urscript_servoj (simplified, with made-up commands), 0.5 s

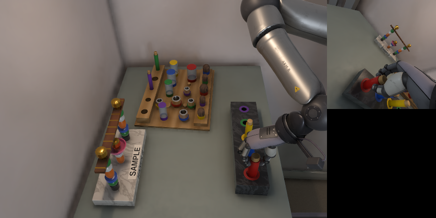R joints 108 24 71 139 -118 -95 129, 352 3 104, 2 -3 -100, 97 -22 3, 17, tips 12 25 104, 21 54 105, 6 55 105, -8 36 47. Torso joints 731. Base. Camera 498 424 687, 10 -72 -68, -99 -5 -10
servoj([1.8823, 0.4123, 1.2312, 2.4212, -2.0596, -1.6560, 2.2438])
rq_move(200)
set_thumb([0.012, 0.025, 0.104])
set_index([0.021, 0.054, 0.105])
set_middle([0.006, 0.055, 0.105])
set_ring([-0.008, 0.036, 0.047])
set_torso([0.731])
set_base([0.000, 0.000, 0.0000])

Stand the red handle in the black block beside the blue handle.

servoj([1.8734, 0.4058, 1.2162, 2.4202, -2.0768, -1.6526, 2.2547])
rq_move(247)
set_thumb([0.013, 0.035, 0.101])
set_index([0.019, 0.049, 0.103])
set_middle([0.005, 0.050, 0.103])
set_ring([-0.008, 0.035, 0.047])
